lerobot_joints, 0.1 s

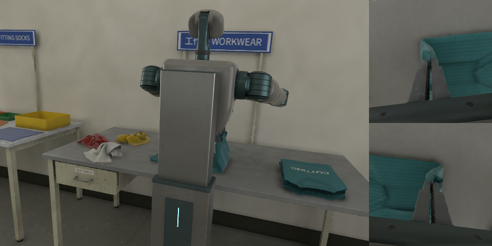R joints 79 19 -86 103 -101 99 82, 555 -47 985, 0 -11 -99, 2 -99 11, 4. L joints 71 8 -87 135 73 -99 125, 320 -53 986, 0 -10 -99, -2 99 -10, 6. Torso joints 795. Base. Camera -1032 -270 1375, 93 29 -22, 30 -95 5
{"right_j1.pos": 79.2, "right_j2.pos": 18.9, "right_j3.pos": -85.9, "right_j4.pos": 102.8, "right_j5.pos": -100.9, "right_j6.pos": 99.0, "right_j7.pos": 82.4, "right_grip.pos": 3, "left_j1.pos": 71.3, "left_j2.pos": 7.6, "left_j3.pos": -86.7, "left_j4.pos": 134.5, "left_j5.pos": 73.4, "left_j6.pos": -98.7, "left_j7.pos": 125.2, "left_grip.pos": 4, "t1.pos": 794.8, "forward.pos": 0.0, "left.pos": 0.0, "turn_left.pos": 0.0}

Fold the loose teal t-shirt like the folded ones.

{"right_j1.pos": 79.2, "right_j2.pos": 19.1, "right_j3.pos": -85.9, "right_j4.pos": 103.0, "right_j5.pos": -100.9, "right_j6.pos": 99.0, "right_j7.pos": 82.4, "right_grip.pos": 2, "left_j1.pos": 71.3, "left_j2.pos": 7.3, "left_j3.pos": -86.8, "left_j4.pos": 134.4, "left_j5.pos": 73.4, "left_j6.pos": -98.7, "left_j7.pos": 125.2, "left_grip.pos": 3, "t1.pos": 794.8, "forward.pos": -1.1, "left.pos": 54.3, "turn_left.pos": 0.0}
